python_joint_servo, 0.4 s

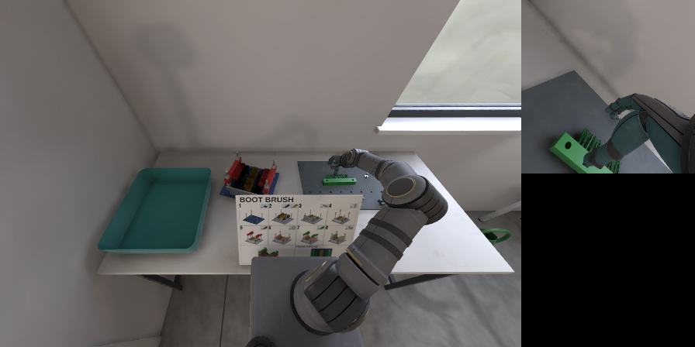R joints 53 57 40 80 -34 21 -9, 598 -205 91, 0 0 -100, 100 -1 0, 70, tips 12 -3 104, 20 80 106, 6 80 105. Torso joints 581. Base. Head 0 50. Camera 17 158 749, 64 0 -77, 0 -100 0
arm.servo_j([0.928, 0.997, 0.702, 1.391, -0.588, 0.363, -0.153])
arm.gripper.move(0.070)
arm.move_thumb(0.012, -0.003, 0.104)
arm.move_index(0.020, 0.080, 0.106)
arm.move_middle(0.006, 0.080, 0.105)
torso.move(0.581)
base.move(0.000, 0.000, 0.000)
head.move(0.000, 0.871)

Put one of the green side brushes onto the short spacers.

arm.servo_j([1.042, 1.155, 0.795, 1.263, -0.587, 0.433, -0.377])
arm.move_thumb(0.012, -0.002, 0.104)
arm.move_index(0.020, 0.081, 0.106)
arm.move_middle(0.006, 0.081, 0.105)
